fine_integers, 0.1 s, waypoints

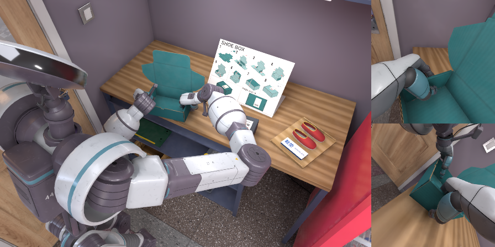R 692 43 883, 26 22 -94, -30 94 13, 4, tips 21 44 152, 29 68 152, 6 70 153. L 624 262 904, 65 5 -76, 8 -100 0, 4, tips 21 -46 151, 29 -73 153, 6 -69 153. Base. Camera -82 -587 1953, 49 42 -77, 60 -80 -6
69151,4339,88262,-4039,28094,2592,416,2118,4434,15206,2857,6826,15240,561,6953,15312,62402,26243,90400,-29207,-1135,-10885,448,2072,-4624,15103,2899,-7283,15287,593,-6943,15254,0,0,0

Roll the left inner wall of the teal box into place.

69195,4243,86971,-4065,28151,2417,0,2393,6752,14321,2918,5773,14816,616,6447,15086,62501,26200,90931,-29324,-1102,-10611,0,2475,-6715,14414,2901,-5884,14790,650,-6033,14983,-31,12,-4
